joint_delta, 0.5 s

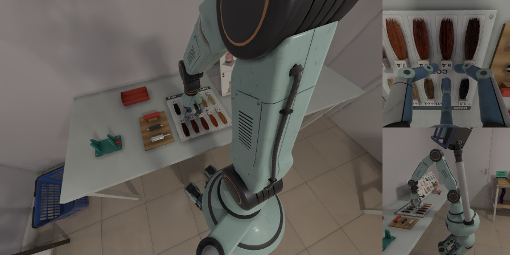R joints 17 7 124 4 41 -59, 334 -105 62, -3 1 -100, 78 63 -2, 32, tips 0 -26 145, 21 15 145, -16 10 144. Torso joints 215. Base. Camera 27 165 598, 39 -34 -86, -66 -75 0

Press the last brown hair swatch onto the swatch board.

R512364443498613500520t500493500i507502501m487507503 B500500500
